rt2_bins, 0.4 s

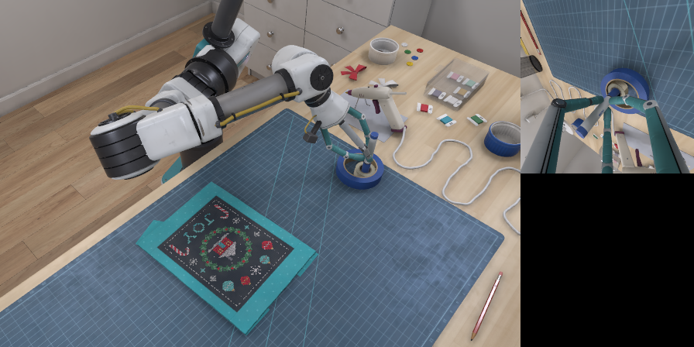R 599 -158 72, 57 22 -79, -68 67 -30, 13, tips 0 -15 199, 9 5 198, -12 8 200. Base. Camera 706 -902 806, -30 59 -75, 89 46 0

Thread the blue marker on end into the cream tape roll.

0 126 127 128 128 128 128 233 128 123 129 129 129 128 122 134 130 128 128 128
